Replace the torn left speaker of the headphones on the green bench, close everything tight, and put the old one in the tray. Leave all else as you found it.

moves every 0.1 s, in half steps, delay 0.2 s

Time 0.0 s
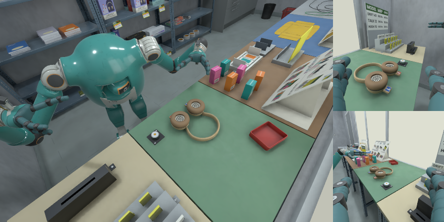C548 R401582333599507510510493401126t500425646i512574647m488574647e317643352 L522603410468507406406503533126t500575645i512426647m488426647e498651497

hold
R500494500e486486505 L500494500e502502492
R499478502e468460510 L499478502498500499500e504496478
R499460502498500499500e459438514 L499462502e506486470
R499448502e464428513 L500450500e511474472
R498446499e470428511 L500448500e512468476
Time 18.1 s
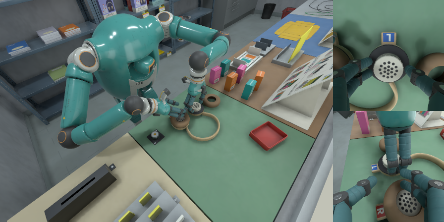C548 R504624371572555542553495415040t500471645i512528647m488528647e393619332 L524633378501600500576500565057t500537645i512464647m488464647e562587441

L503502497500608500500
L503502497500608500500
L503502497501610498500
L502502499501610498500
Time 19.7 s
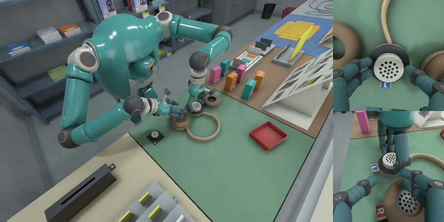C548 R504624371572555542553495415040t500471645i512528647m488528646e393619332 L524633378500600500432500426057t500537645i512464647m488464647e563581442

L502502499500608500500t500498500i500503500m500502500
L503502497500580500500t500490500i500510500m500510500
L503502497500546500500t500493499i500506499m500506499
L502502499500520500500t500480495i500515497m500515497
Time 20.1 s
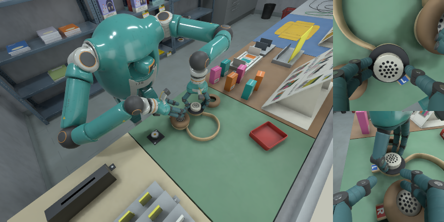C548 R504624371572555542553495415040t500471645i512528647m488528646e393619332 L524633378500600500400500508056t500537645i512464647m488464647e563580442

L502502499t500469488i500523493m500522493
L503502497500502500500t500464485i500527491m500527491
Lt500463484i500529490m500529491
hold
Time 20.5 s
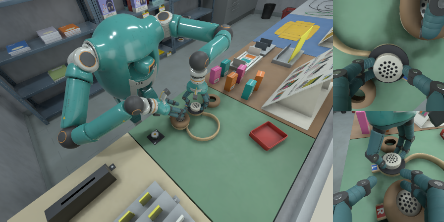C548 R504624371572555542553495415040t500471645i512528647m488528646e394619332 L524633378500600500404500529044t500531645i512470646m488470646e563580442

L503500497500496500500i500529490
L503500497500464500500
L503500497499426502500
L503500497499404502500e501498502
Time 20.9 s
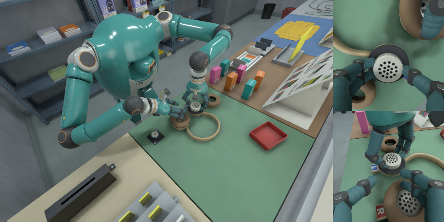C548 R504624371572555542553495415040t500471645i512528647m488529646e394619332 L524633378500600500404500530043t500531645i512470646m488471646e563580442

L505500497501398502500
L505500497501396502500
L502500499501396502500
L502500499500396500500
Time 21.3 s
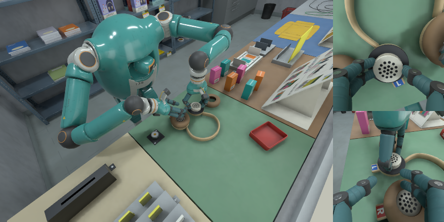C548 R504624371572555542553495415040t500471645i512528647m488528646e394619332 L524633378500600500406500467043t500531645i512471646m488471646e563580442

Rm500509504 L502500499500398500500
L502500499501398502500
L504500499501398502500
L502500499499396502500
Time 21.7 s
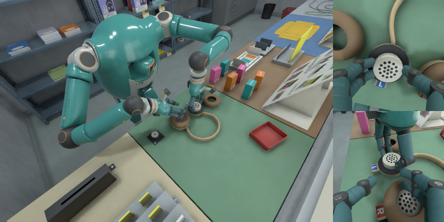C548 R504624371572555542553495415040t500471645i512528647m488528646e394619332 L524633378501600500456500410043t500531645i512471646m488471646e563581441

L502500499499398502500
Rm500510503 L502500499499398502500
L502500499500398500500
L502500499500398500500
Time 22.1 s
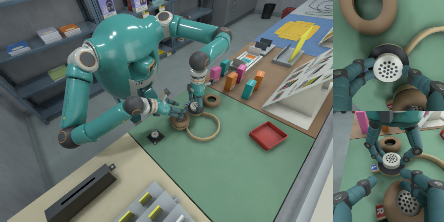C548 R504624371572555542553495415040t500471645i512528647m488528647e393619332 L524633378500600500530500405043t500531645i512471646m488471646e562583441

L502500499499398502500
Rm500510503 L502500499499398502500
L501500498499398502500e500500500
L501500498502398501500
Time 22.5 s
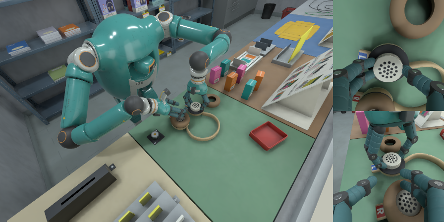C548 R504624371572555542553495415040t500471645i512528647m488528647e393619332 L524633378500600500587500451043t500531645i512470646m488471646e562585442

L501498498502398501500
L501498498499398502500
L501498498499400502500
L502498499500430500500
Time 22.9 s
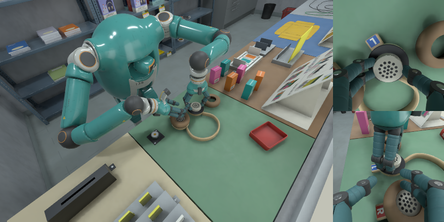C548 R504624371572555542553495415040t500471645i512528647m488528646e393619332 L524633378500600500597500525043t500531645i512471646m488471646e562585441

Rm500510503 L503498497502472501500
L503494497
L502490499500500500500
L502486499
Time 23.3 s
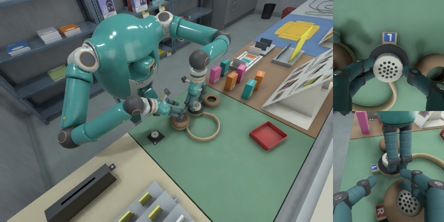C548 R504624371572555542553495415040t500471645i512528647m488528646e393619332 L524632378500600500573500568043t500530645i512470646m488471646e562586441

L502484499
L503490497
L503498497
hold
